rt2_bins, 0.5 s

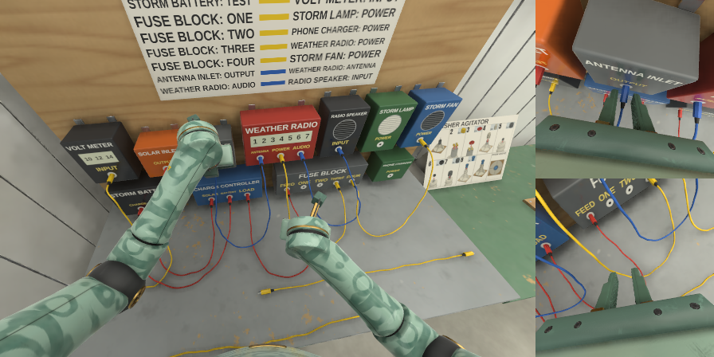R 415 -99 943, 56 -12 -82, -21 -98 0, 23. L 554 152 1053, 58 11 -81, 18 -98 0, 23. Base. Head 0 47. Camera 115 0 1476, 68 0 -74, 0 -100 0

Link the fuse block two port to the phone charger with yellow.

0 85 90 161 128 128 80 201 79 126 149 127 129 136 201 128 128 128 128 128
